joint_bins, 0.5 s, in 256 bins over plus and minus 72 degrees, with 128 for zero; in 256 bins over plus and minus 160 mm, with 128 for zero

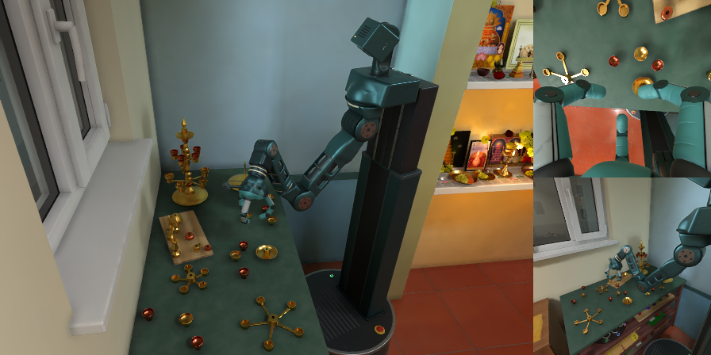R joints 6 33 121 34 -112 160, 520 25 224, 12 8 -99, -76 -63 -14, 51, tips 0 -34 139, 29 17 139, -29 17 139. Torso joints 614. Base. Camera 980 967 1019, -41 -75 -51, -89 46 3

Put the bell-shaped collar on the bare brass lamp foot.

128 128 128 128 128 128 89 128 128 128 128 128 128 128 128 128 91 128 128 128
